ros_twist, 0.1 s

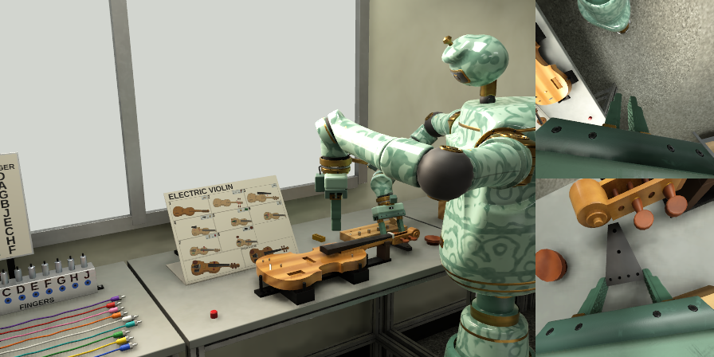R 257 -420 25, -22 36 -91, 86 51 0, 61. L 419 300 314, -1 0 -100, -7 100 0, 13. Base. Camera 348 1404 684, 19 -95 -23, -98 -19 -3

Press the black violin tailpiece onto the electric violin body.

right_twist: {linear: {x: 0.053, y: -0.089, z: 0.055}, angular: {x: 0.00, y: 0.00, z: 0.00}}
right_gripper: {position: 0.051}
left_twist: {linear: {x: 0.000, y: 0.000, z: 0.000}, angular: {x: 0.00, y: 0.00, z: 0.00}}
left_gripper: {position: 0.013}
cmd_vel: {linear: {x: 0.000, y: 0.000}, angular: {z: 0.00}}
